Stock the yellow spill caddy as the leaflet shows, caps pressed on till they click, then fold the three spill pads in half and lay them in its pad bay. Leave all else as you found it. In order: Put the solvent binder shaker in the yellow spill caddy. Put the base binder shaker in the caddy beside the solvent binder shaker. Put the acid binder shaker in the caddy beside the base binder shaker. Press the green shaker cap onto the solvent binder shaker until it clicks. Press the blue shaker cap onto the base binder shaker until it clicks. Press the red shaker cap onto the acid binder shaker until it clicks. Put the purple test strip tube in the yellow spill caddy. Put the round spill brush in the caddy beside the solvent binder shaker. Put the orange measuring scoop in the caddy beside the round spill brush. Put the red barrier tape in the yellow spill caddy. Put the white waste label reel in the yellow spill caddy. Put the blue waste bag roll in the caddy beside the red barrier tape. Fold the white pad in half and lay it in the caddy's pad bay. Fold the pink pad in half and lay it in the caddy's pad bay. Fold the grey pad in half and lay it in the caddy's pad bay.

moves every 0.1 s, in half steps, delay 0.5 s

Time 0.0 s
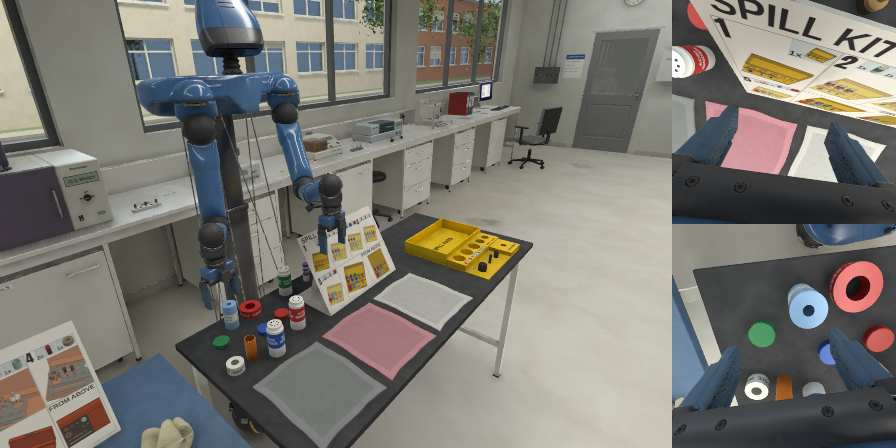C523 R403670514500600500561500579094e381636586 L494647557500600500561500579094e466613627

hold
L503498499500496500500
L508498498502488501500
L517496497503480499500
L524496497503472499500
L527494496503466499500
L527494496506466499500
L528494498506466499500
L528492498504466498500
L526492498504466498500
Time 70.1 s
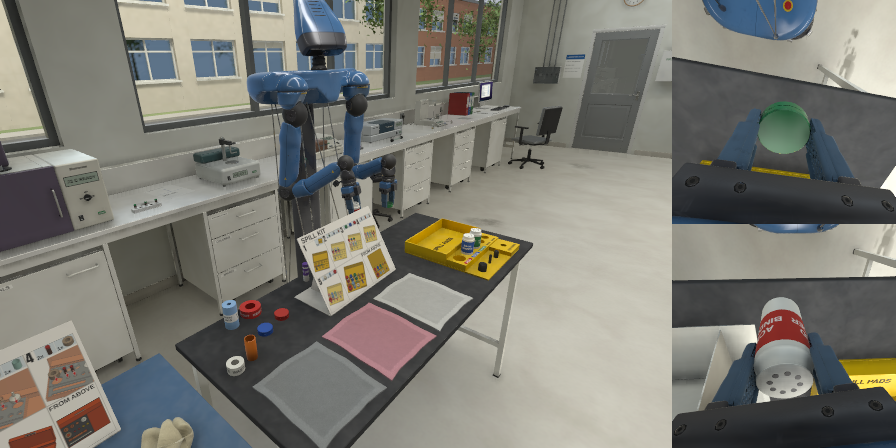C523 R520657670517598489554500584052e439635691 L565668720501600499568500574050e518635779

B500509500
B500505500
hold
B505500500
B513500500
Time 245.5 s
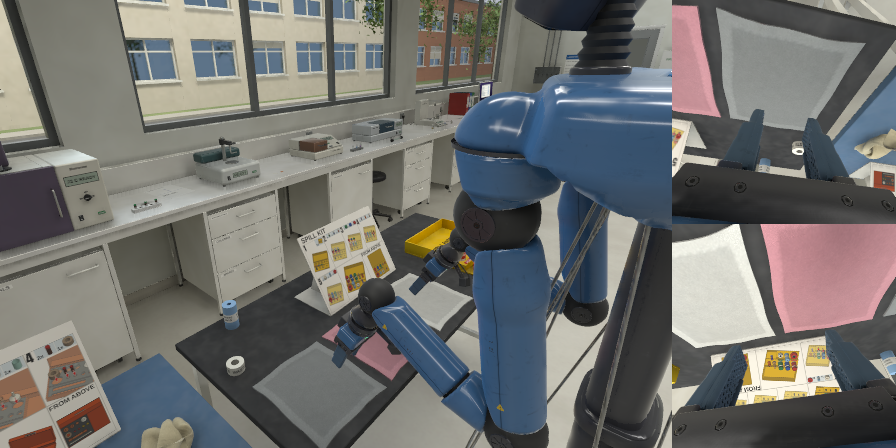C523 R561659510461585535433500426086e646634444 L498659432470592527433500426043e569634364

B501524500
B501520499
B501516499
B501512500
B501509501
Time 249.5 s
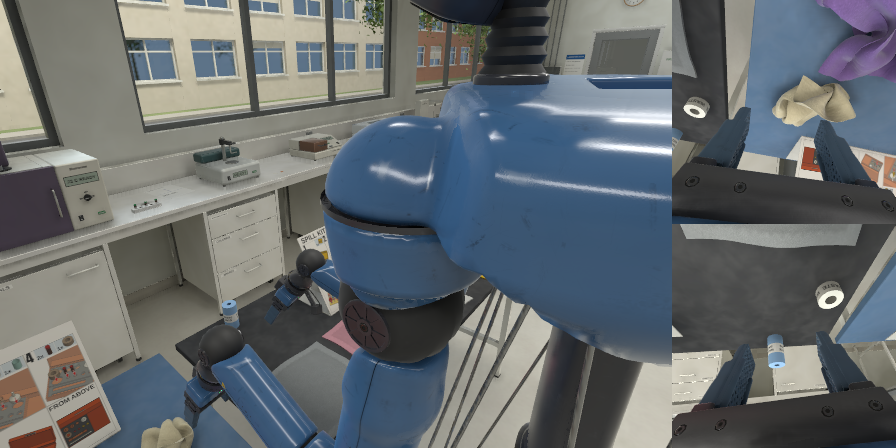C523 R450660483452583528451500413068e549635431 L426661403467591525439500421070e503636338

R436452555 L486472584500510500500
R440448554500502503500 L490468582500510500500
R442444555502504504500 L493466582501510501500
R446440553 L496464582501510501500
R449436553501502501500 L500460581501510501500
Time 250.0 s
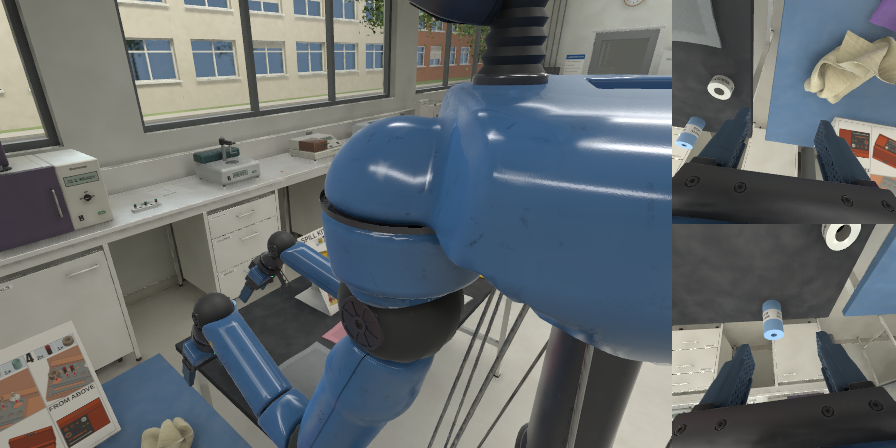C523 R430652499450582529449500414068e528627443 L418657427469591529432500427070e490630353

R453432552503502503500 L503456578501510501500
R457432548 L506456575501510501500
R468444539500502503500 L511454575501510501500
R478458529 L513454570500510500500
R489478514501500501500 L511460558501508499500
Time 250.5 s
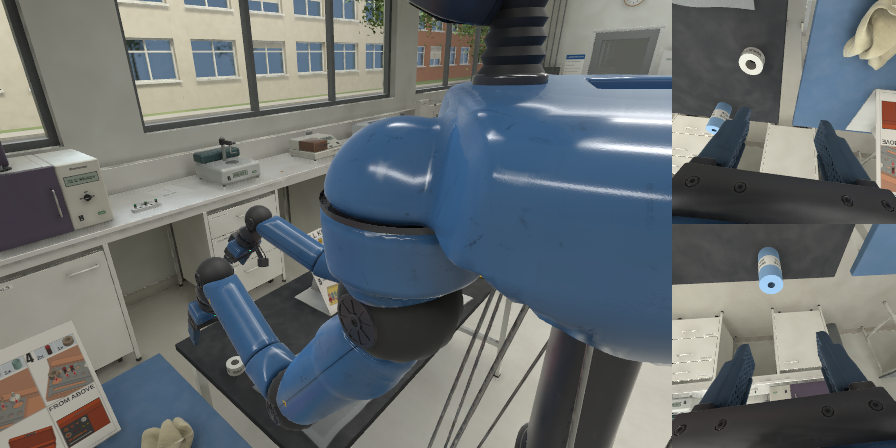C523 R413637514449580531447500415068e511613455 L416648450471590532425500434070e481620369

R497492503 L508470541503506500500
L506484520
L502494504
hold
hold
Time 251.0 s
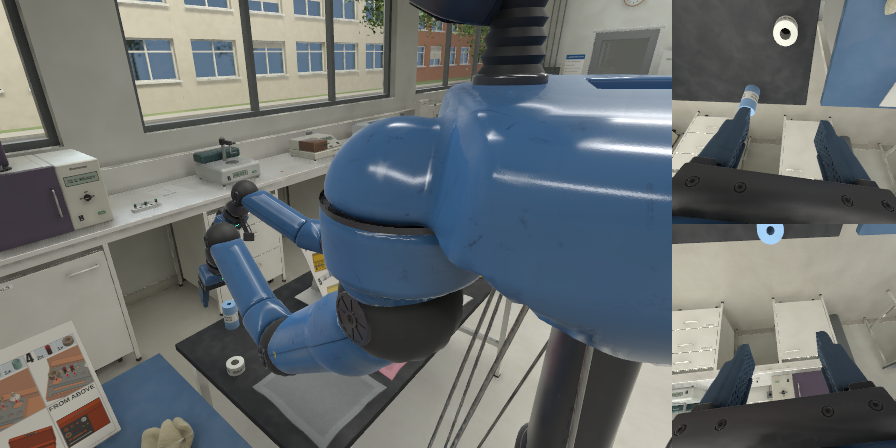C523 R404622525448579533446499416068e500596464 L418636470474590535419499441070e476607385

hold
hold
hold
L499500499
hold
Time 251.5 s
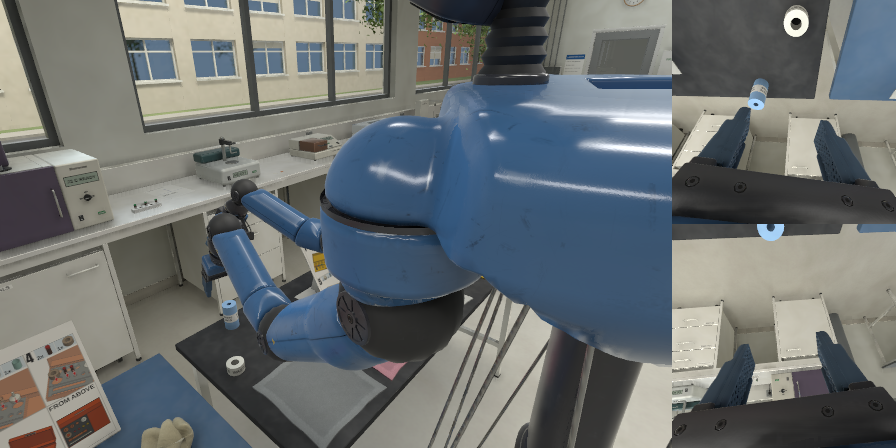C523 R404622525448579533446500416068e500596464 L419633474475590536418500442070e475603389

hold
hold
R500502500 L501500499
R500508500e500508500 L501508499e500508500
R501518499e500520500 L500520500e500520503
R501528499e500532500 L500530500e500530503
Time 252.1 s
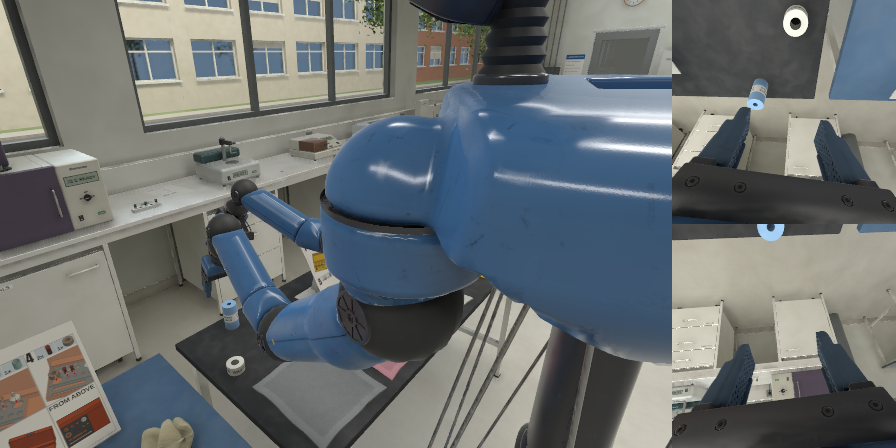C523 R404622525448579533446500416068e500596464 L419633474475590536418500442070e475603388

R500536500e500538500 L500536500e501536501
R500546500e500540500 L500544500e500540500
R500548500e500540500 L500548500e500540500
R500542500e500540500 L501542499e500540500
R500536500e500540500 L501536499e500538500
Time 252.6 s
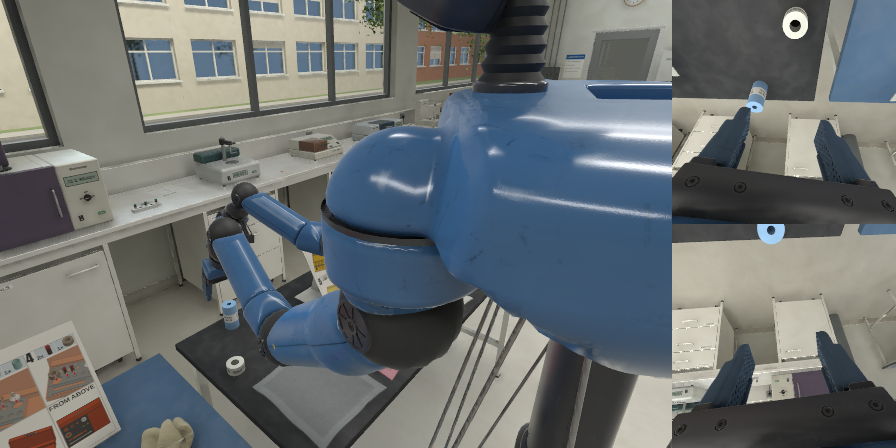C523 R404625525448579533446500416068e500598464 L419637474475590536418500442070e475605388

R501536499e500540500 L501536499e500538503
R501538499e500540500 L500538500e500538503
R500538500e500540500 L500538500e500538503
R500538500e500538500 L500538500e500538500
R500538500e500538500 L500538500e500538500
